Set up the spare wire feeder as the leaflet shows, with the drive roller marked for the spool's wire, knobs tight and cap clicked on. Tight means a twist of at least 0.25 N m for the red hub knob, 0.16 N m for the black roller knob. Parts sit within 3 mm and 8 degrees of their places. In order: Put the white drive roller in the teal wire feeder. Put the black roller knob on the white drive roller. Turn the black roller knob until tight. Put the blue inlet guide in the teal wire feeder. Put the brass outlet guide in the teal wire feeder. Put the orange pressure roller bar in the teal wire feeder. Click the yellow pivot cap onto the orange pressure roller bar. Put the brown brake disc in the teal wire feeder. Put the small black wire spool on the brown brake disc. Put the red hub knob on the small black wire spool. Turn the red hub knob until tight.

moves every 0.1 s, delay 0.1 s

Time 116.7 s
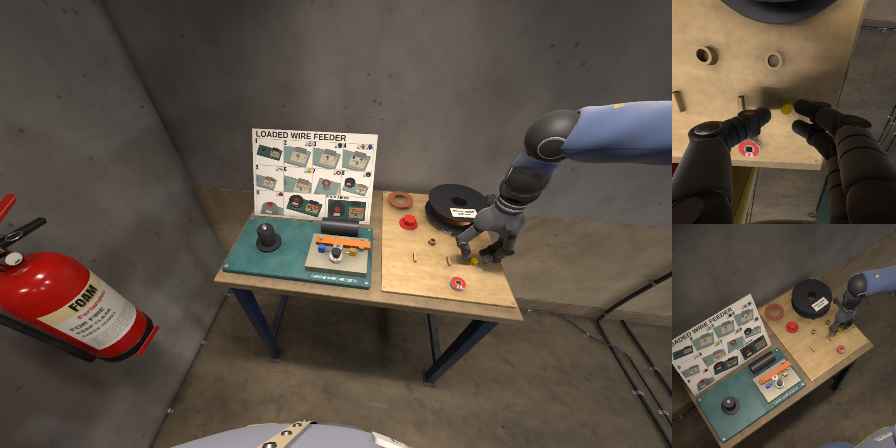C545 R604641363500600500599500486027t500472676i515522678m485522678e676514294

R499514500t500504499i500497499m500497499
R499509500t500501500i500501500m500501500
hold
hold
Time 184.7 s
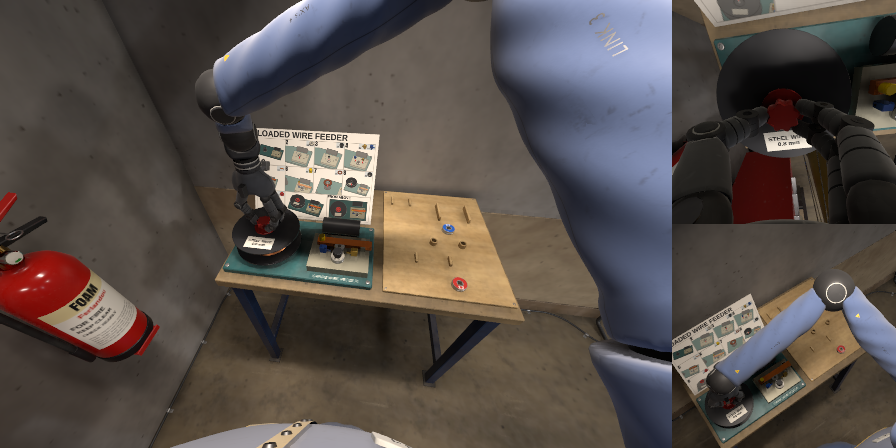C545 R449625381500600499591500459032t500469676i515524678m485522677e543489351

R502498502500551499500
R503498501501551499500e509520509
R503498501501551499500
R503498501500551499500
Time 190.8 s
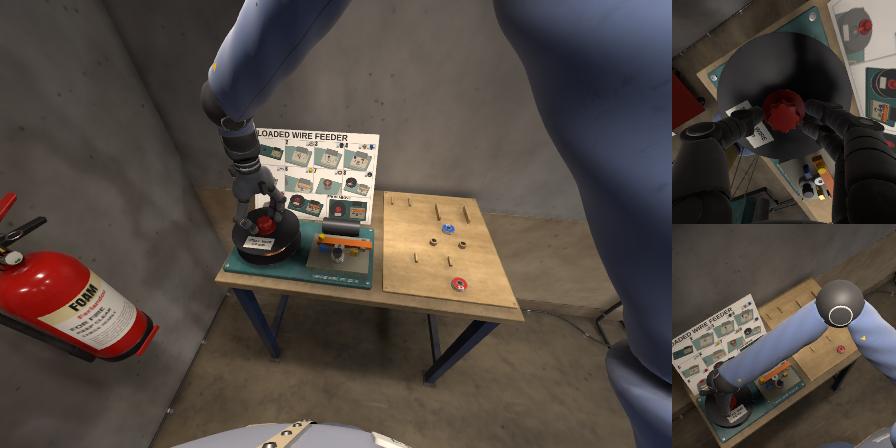C545 R449625381500600500563500577052t500462677i515536679m485536678e526469334

R500499499500477500500e500502502
R500499499500490500500t500505500i500494500m500495500
R500499499500497500500t500505500i500494500m500495500
Rt500505500i500494500m500495500
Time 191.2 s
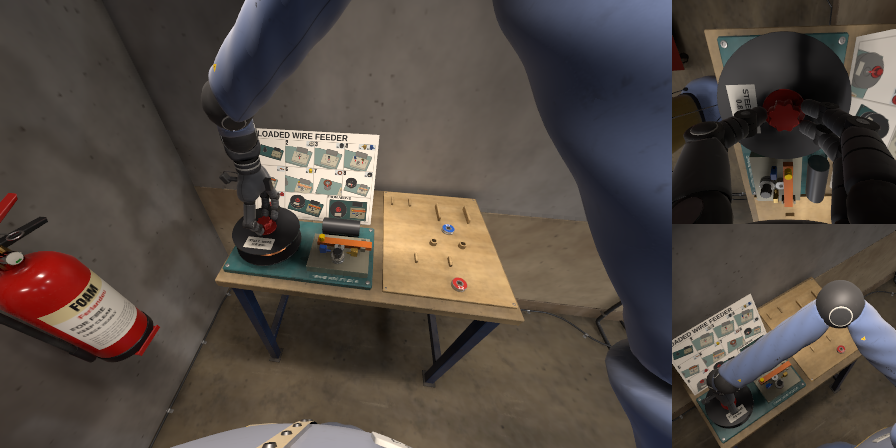C545 R449625382500600500522500597042t500467677i515531679m485532678e526469334

Rt500499500i500494500m500495500
Rt500499500i500499499m500495500
Rm500495500
Rm500495500
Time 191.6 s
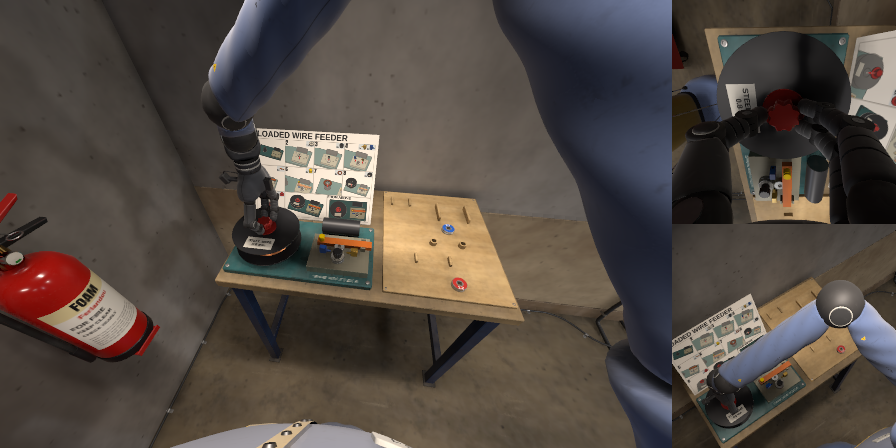C545 R449625382500600500522500598037t500467677i515527679m485526678e526468334

R500499499t500506499i500494499m500497499
Rt500512496i500489497m500492497
Rt500518494i500485496m500487495
Rt500514496i500489497m500490497
Rt500512496i500490497m500492497
R500498499500501500500
R500498499500517500500
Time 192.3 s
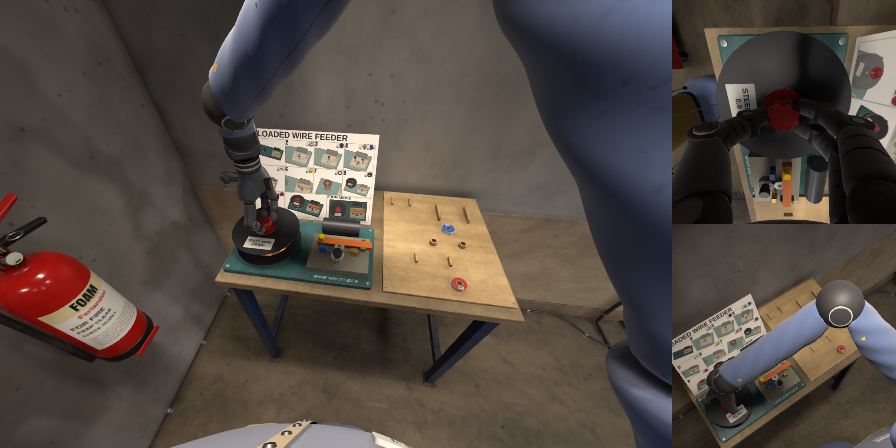C545 R449625382500600500522500598033t500469676i515526678m485524678e526468334

R500498499500539500500
R500498499500551500500m500491497
R500498500500553500500t500514496i500488497m500490497
R500498500500554499500t500516495i500487496m500489496
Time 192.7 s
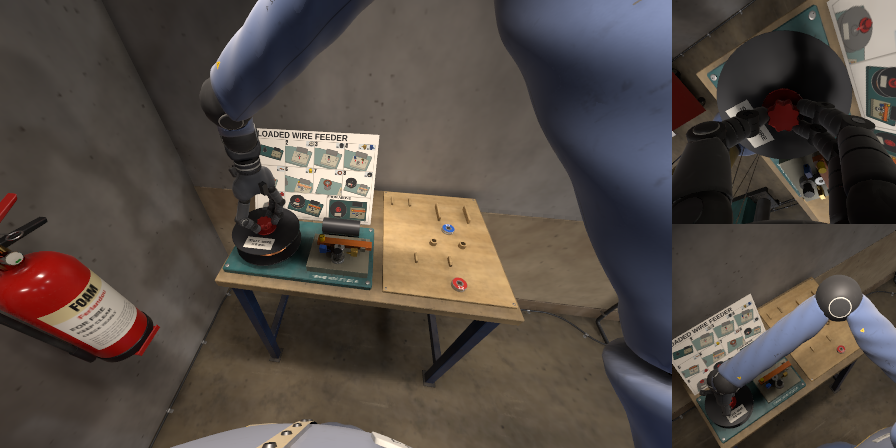C545 R449625381500600500564500577033t500469676i515526678m485524678e531473339

R500498500500554499500t500518494i500487496m500488496
R500498500500554499500m500489496
R500498501501553499500
R500498501501553499500
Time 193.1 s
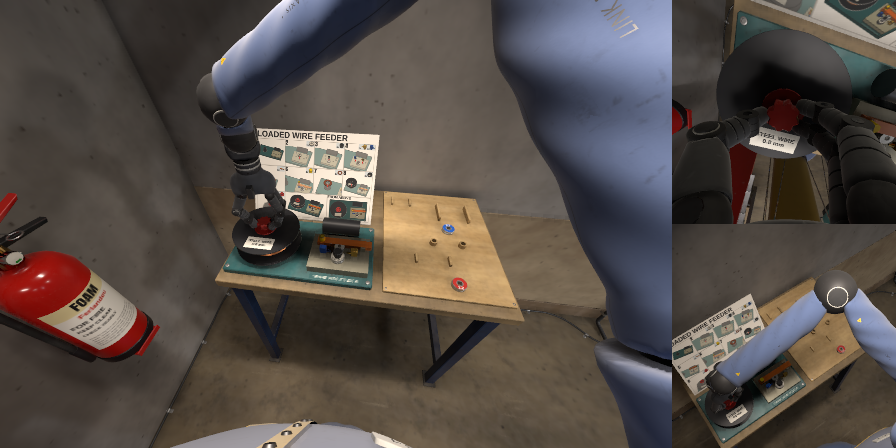C545 R449625381500600500600500499032t500469676i515525678m485523677e539482347

R501498501500554500500e513522513
R501498501500553500500
R502497501500552499500
R502497501500551499500
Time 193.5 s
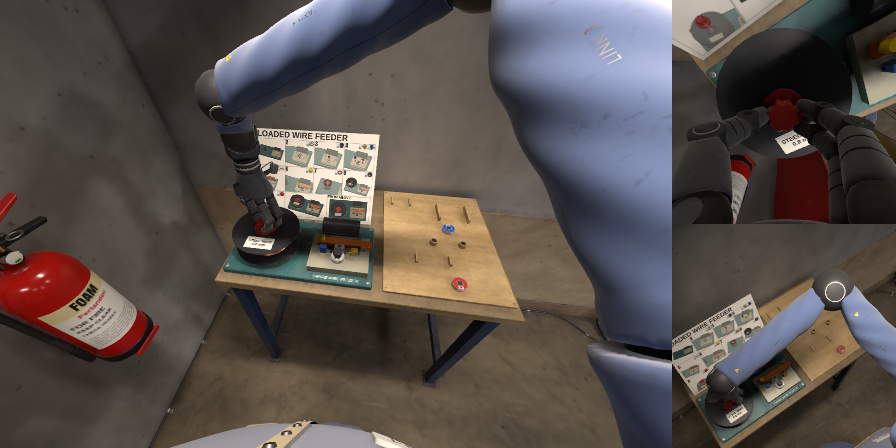C545 R449625381500600500570500428032t500469676i515525678m485523677e545491352

R502497501500551499500
R502497501500552499500e508520509
R503497501500552499500
R503497500500551499500
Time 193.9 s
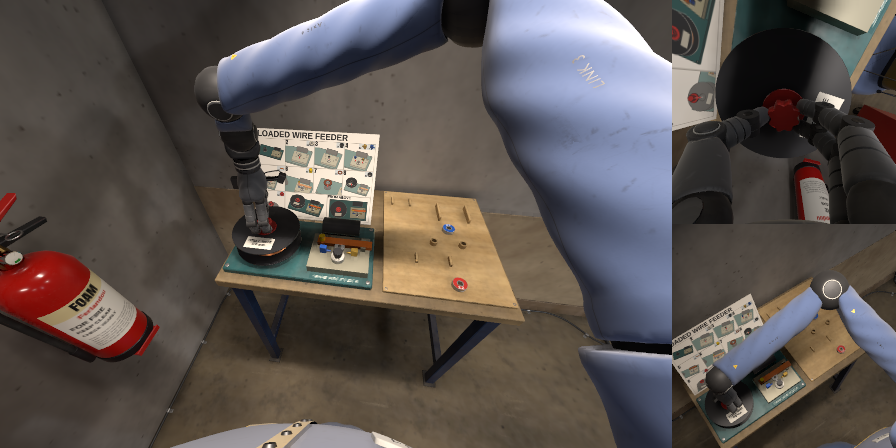C545 R449625381500600499501499400032t500470676i515526678m485524678e549501357

R503497500500551499500
R503497499500551499500e507517506
R503497499500550499500
R503497499500550499500
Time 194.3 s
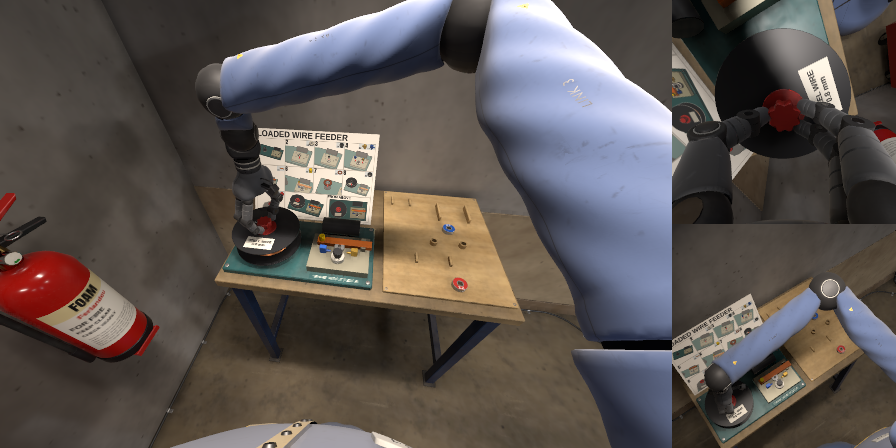C545 R449625381499600499432499427032t500471676i515526678m485524678e552509360

R502497498500549499500t500515495i500485495m500486496
R502497498500549499500
R502497498500549499500e503514504
R502497498500547499500
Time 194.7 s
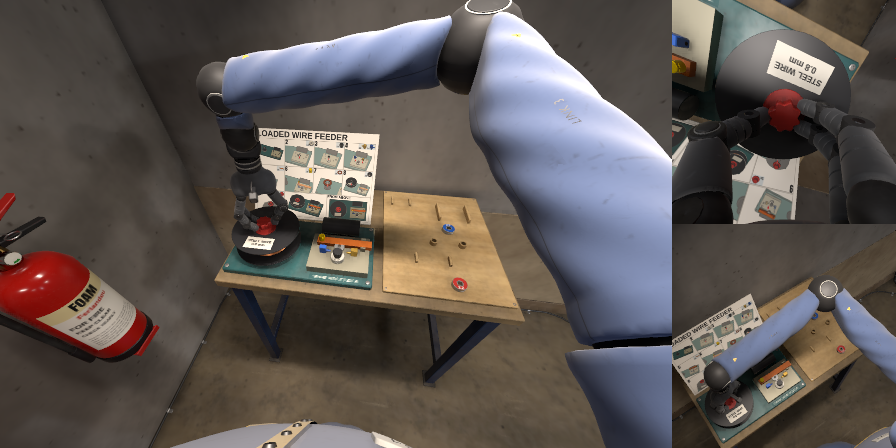C545 R449625381499600499400499491032t500471676i515526678m485524678e554518362

R501497498500545499500e501505501
R501497499500546499500e499494498
R501497499500547499500
R501497499500544499500t500511497i500489497m500491497e501507502
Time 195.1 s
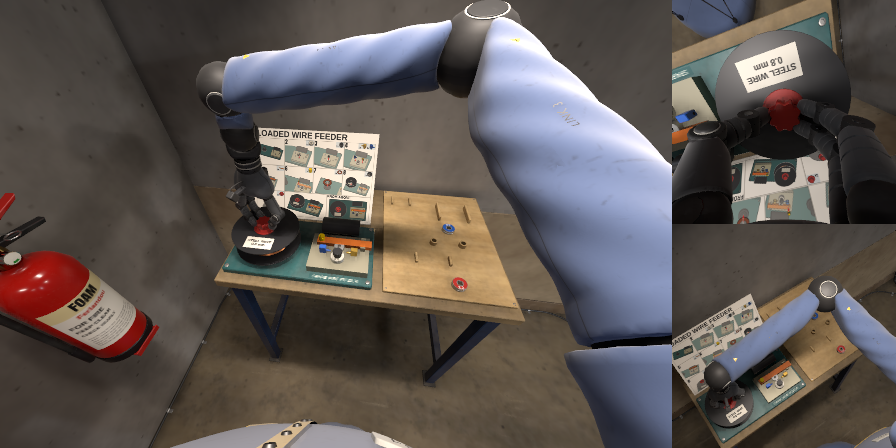C545 R449625381499600500417499556032t500471676i515526678m485524678e554519363

R500497499500529500500t500503499i500497499m500497499e500502501
R500497499500514500500t500499500i500501500m500501500e499495499
R500497499500505500500t500498500i500503500m500503500
Rt500497500i500503500m500504500
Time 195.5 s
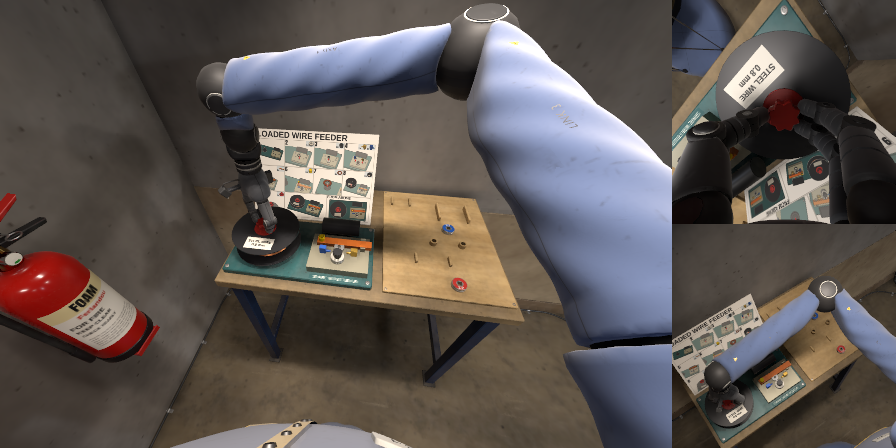C545 R449625381499600500444499583036t500469676i515528678m485525678e554520363

Rt500496500i500505500m500505500
Rt500493500i500508500m500509500
Rt500496500i500506500m500508500
R500499499500495500500
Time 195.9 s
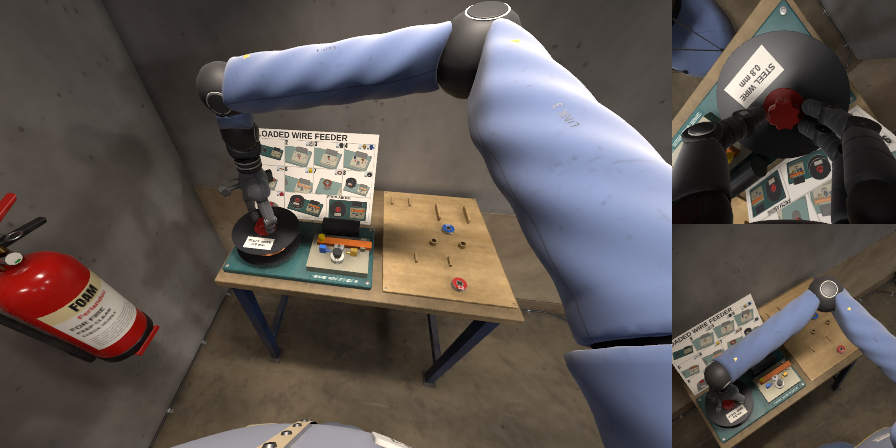C545 R449625381499600500444499583049t500463676i515535678m485533678e554519363

R500499499500478500500
R500499499500461500500e497486496
R499499498500453500500
R499498499500451500500
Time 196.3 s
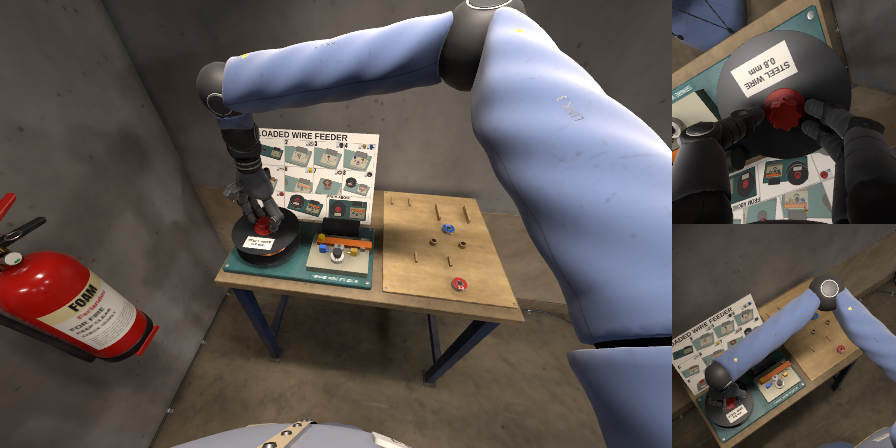C545 R450625381499600500416500555052t500462676i515536678m485536678e554516362

R499499499500451500500
R499499500500450500500e495484495
R499499499500449500500
R500499498500449501500e495480493
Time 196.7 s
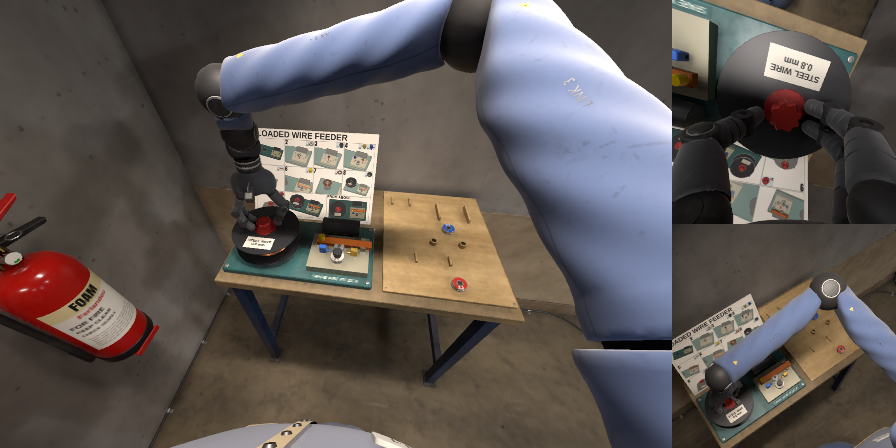C545 R449625381500600499401500484052t500462676i515536678m485536678e552509360

R500499498500450501500
R500498499500450501500
R499499499500449500500e491482492
R499499500500449500500
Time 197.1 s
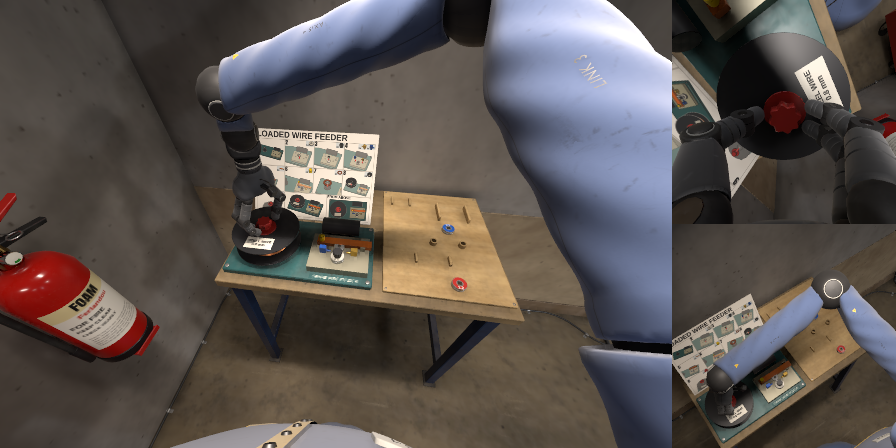C545 R449625381500600499439499420052t500462676i515536678m485537678e549501357

R499499499500449500500e490480490
R500499499500450501500
R500498499500450501500e490480489
R500499499500449501500
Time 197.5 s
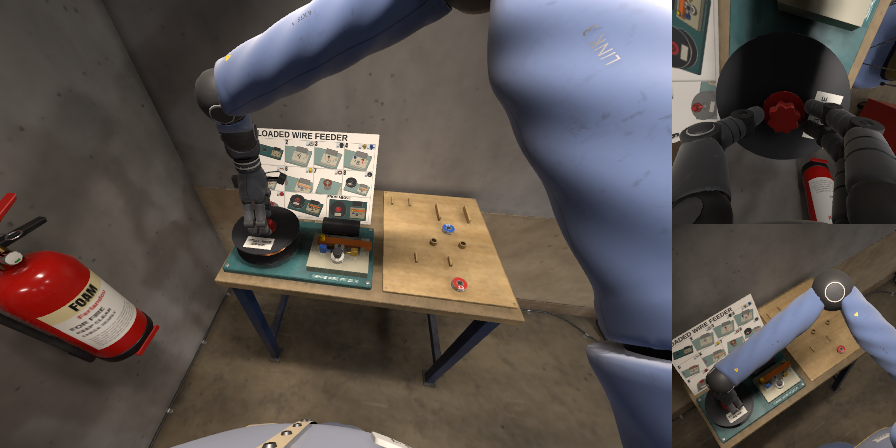C545 R449625381500600499511499401052t500462676i515536678m485537678e544492352

R500499499500448501500
R500499499500447501500e486480487
R500499499501447501500
R499499499501447500500
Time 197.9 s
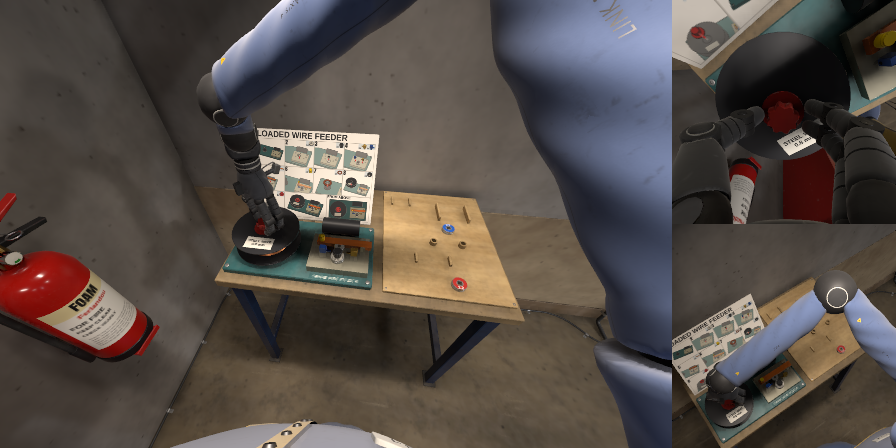C545 R450625381501600499571499430052t500462676i515536678m485537678e539482347

R499499499500447500500
R500498499500447501500e483482484
R501499499500447501500
R501499499500448501500
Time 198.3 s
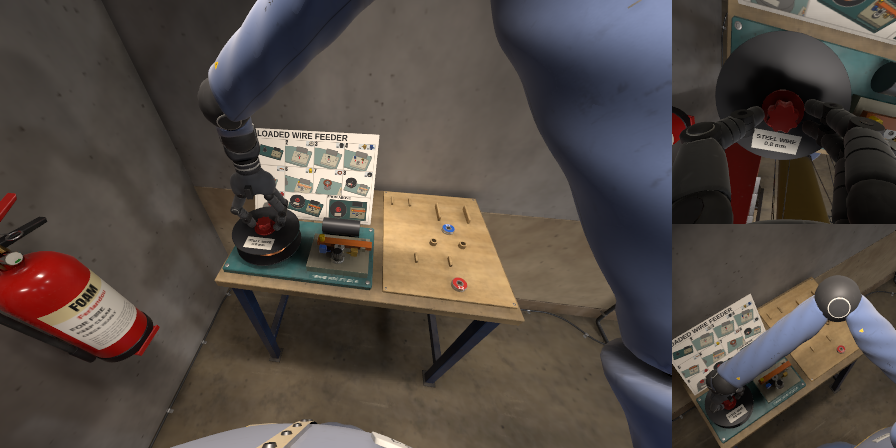C545 R450625381501600500599499512052t500462676i515536678m485537678e531474339

R500499499500452500500e487491489
R500498499500455500500e494497496
R500499499500457500500e502503503
R500499500499458501500e502503503
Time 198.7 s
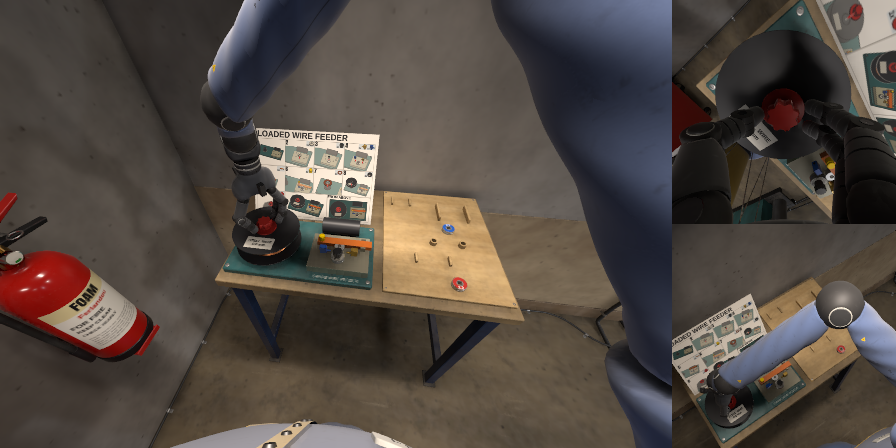C545 R450625382501600501567499574052t500462676i515536678m485537678e526469334

R500499499499459501500t500503500i500496500m500497500e504505504
R499498499500471500500t500505500i500494500m500495500e507507507
R500499499501485500500m500495500e507508508
Rt500505500i500494500m500495500
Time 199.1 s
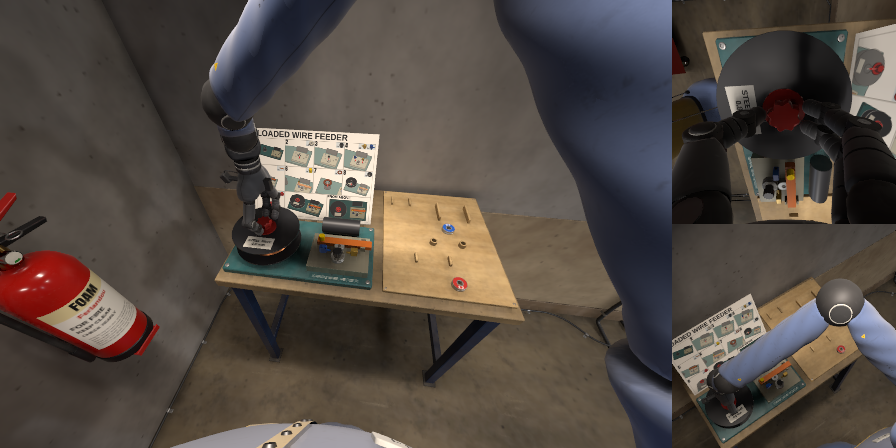C545 R449625382500600500524500597045t500466676i515532678m485533678e528470336

R500499499500499500500t500505500i500494500m500495500
Rt500499500i500494500m500495500
Rt500499500i500494500m500495500
R500499499500503500500i500499500m500495500
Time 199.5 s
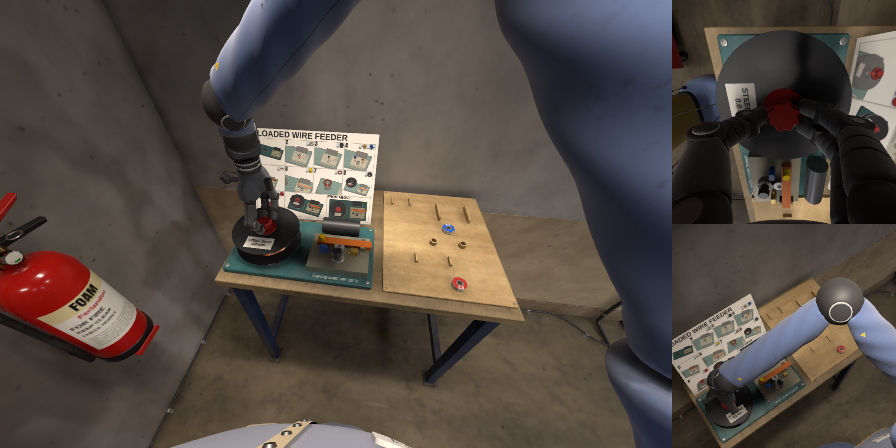C545 R450625382500600501521500598037t500468677i515527679m485528678e529470336

R500499499500521500500i500500499m500495500
R499499498500541500500m500495500
R500499499500552499500t500503499i500496499m500498499
R500499499500555499500t500511497i500490497m500492497
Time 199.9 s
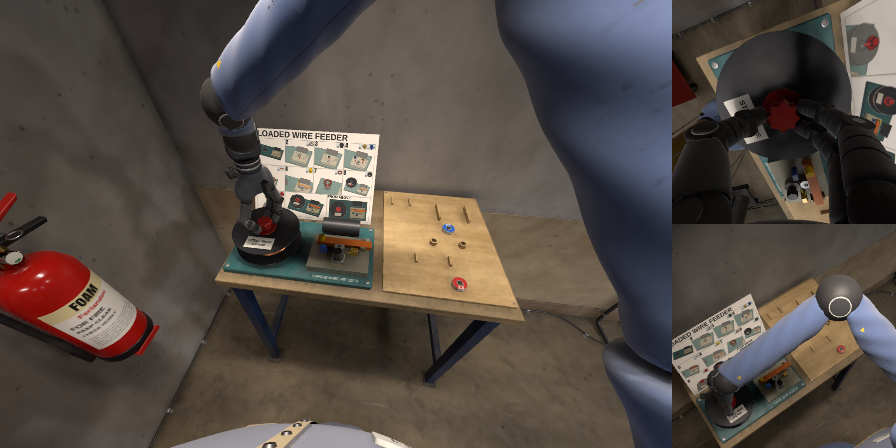C545 R450625382500600500550500587036t500467677i515527678m485524679e532473340

R499499499500554500500t500519494i500485495m500488495
R499499499500553500500t500521493i500484495m500485495
R500498500500552499500e511521514
R500498500500552499500
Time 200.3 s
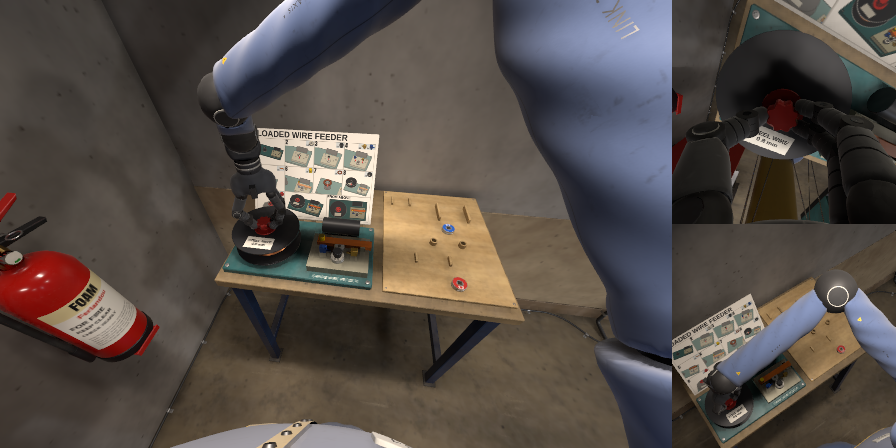C545 R449625381500600500599500515032t500469676i515523677m485522677e540483347

R500498500501552499500
R500498501501553499500
R500498501500553499500e509522512
R501498501500552500500
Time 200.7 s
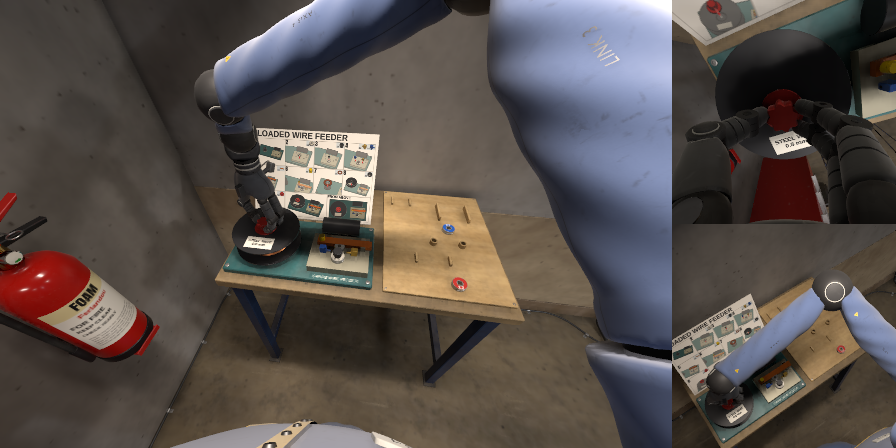C545 R449625381500600500586500449031t500469676i515523678m485522678e545492353

R501498501500552500500
R501498501500551499500
R501498501500550499500e506518507
R502497501501550499500
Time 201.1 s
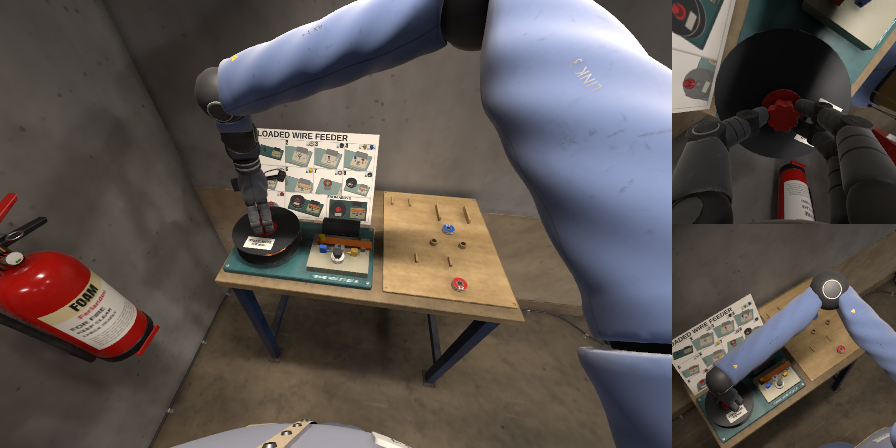C545 R449626381500600499526499404031t500469676i515523678m485522678e549502357

R502498501501550499500
R503498501500550499500
R503497500500549500500e506517506
R503498500500541499500e502500500
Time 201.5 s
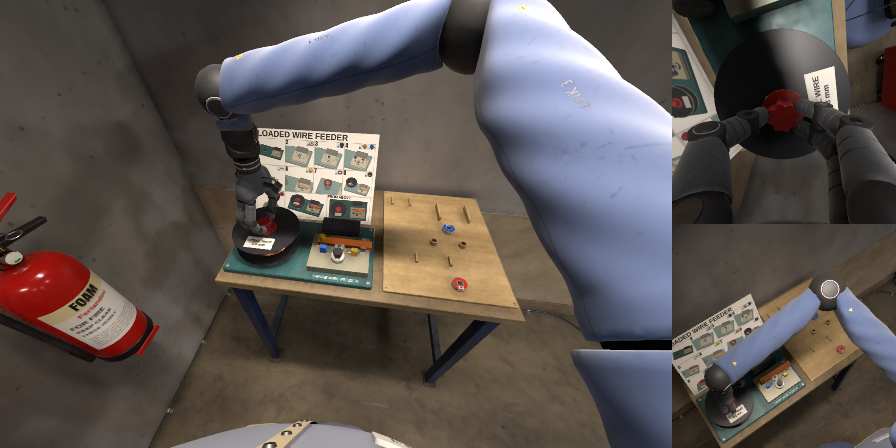C545 R449625381500600499454499411031t500470676i515524678m485523678e552510360

R502498499500531499500e496482494
R502498499501526499500i500482494m500483494e495480493
R502498499501525499500
R502498499500525500500e502505502
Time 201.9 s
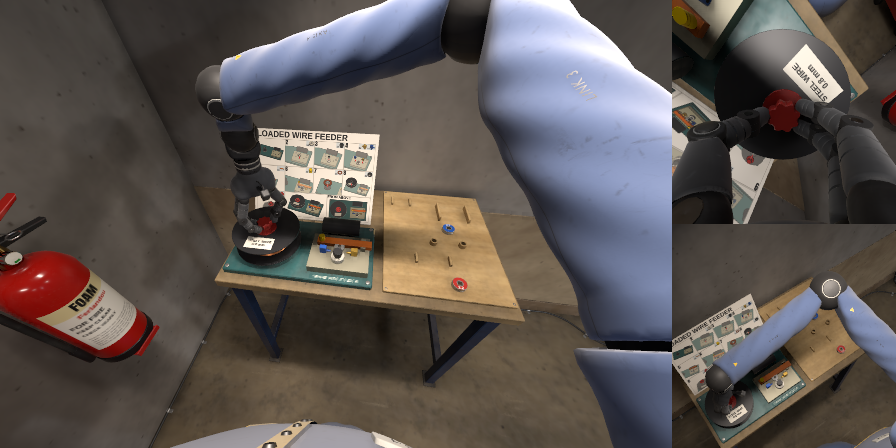C545 R449625381499600500414499450031t500470676i515524678m485523678e551506359

R502498499500525500500e501499500
R502498499500525499500e497491497
R502498499500525499500
R502498499500525499500e501504501
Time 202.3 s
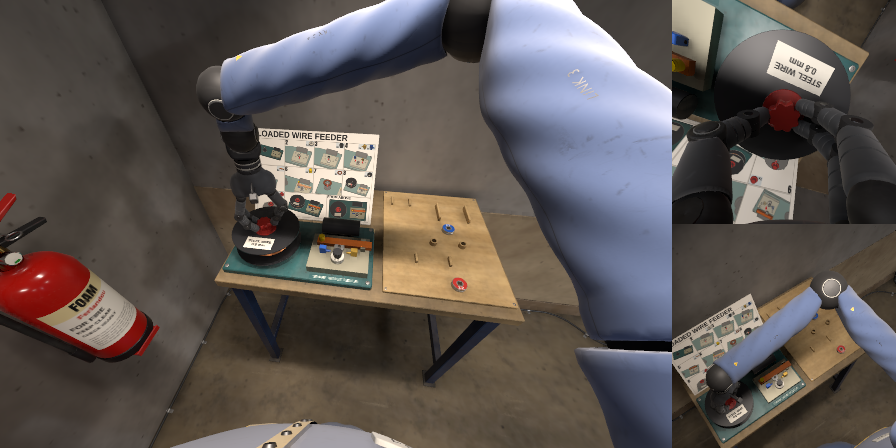C545 R449626381499600499401499485031t500470676i515524678m485523678e551506359

R502498499500525499500
R502498499500525499500e498495498
R502498499500525499500e497491497
R502498498500525499500
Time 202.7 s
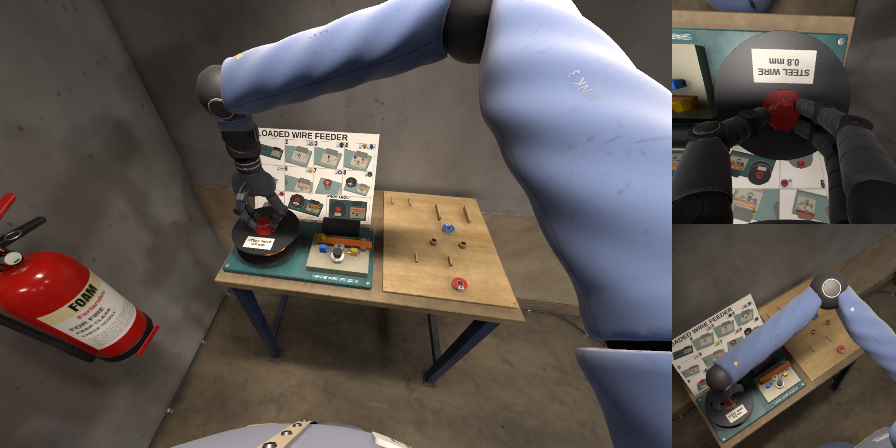C545 R449625381499600500403499522031t500470676i515524678m485523678e551506359

R502498499500525499500
R501498499500525499500e500503501
R501498499500525499500e496492497
R501498499500525499500e497493497
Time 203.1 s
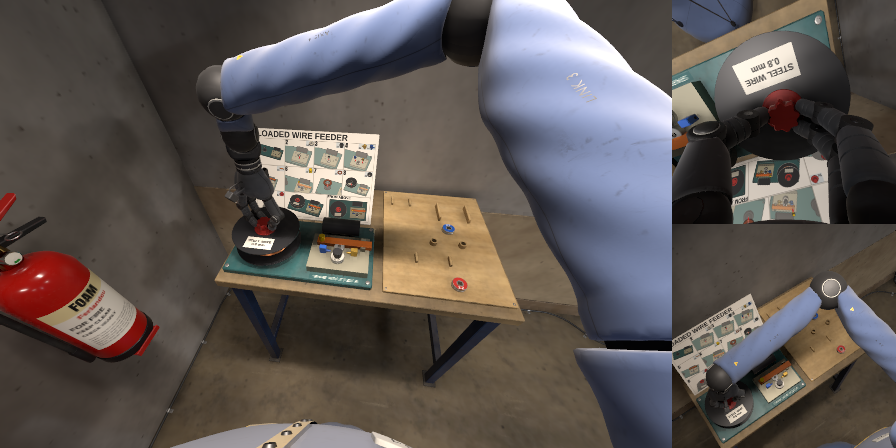C545 R449626381499600500418499557031t500470676i515524678m485523678e551507359

R501498499500524499500
R501498499500519500500
R500499499500492500500
hold
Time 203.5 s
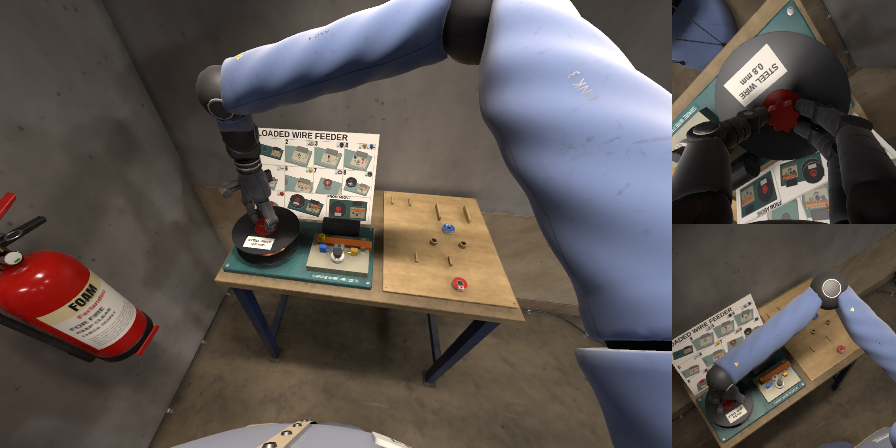C545 R449625381499600500436499577031t500470676i515524678m485523678e552507359

R500499499
hold
hold
Rt500510497i500490497m500492497
Rt500501500i500499500m500499500
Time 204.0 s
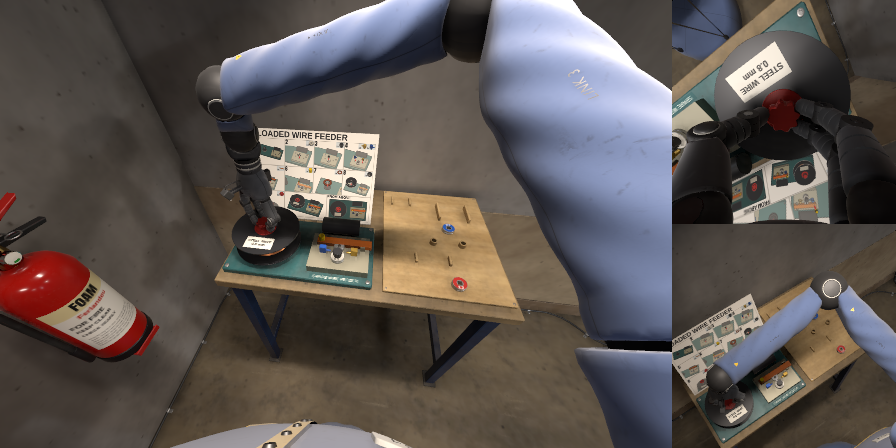C545 R449625382499600500429499570031t500470676i515524678m485523678e551506359

Rt500499500i500501500m500501500
Rt500498500i500502500m500503500
Rt500497500i500503500m500503500
Rt500493500i500510500m500510500
Rt500493500i500512499m500512500
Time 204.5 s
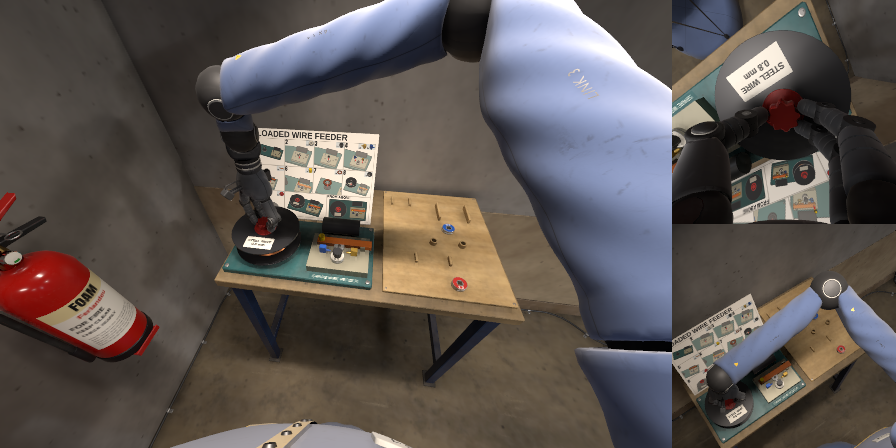C545 R449625382499600500428499569037t500467676i515527678m485526678e551506359

Rt500497500i500507499m500509500
Ri500502500m500504500
hold
hold
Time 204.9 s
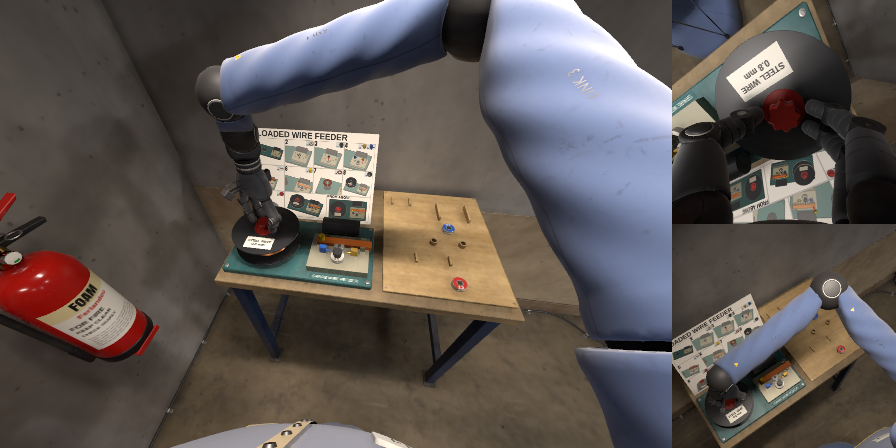C545 R449625381499600500427500569053t500462676i515537678m485536678e551506359

hold
R499490499
R499481499t500496500i500504500m500505500
R500470497t500495500i500505500e503483494
R500464494i500504500e503474490
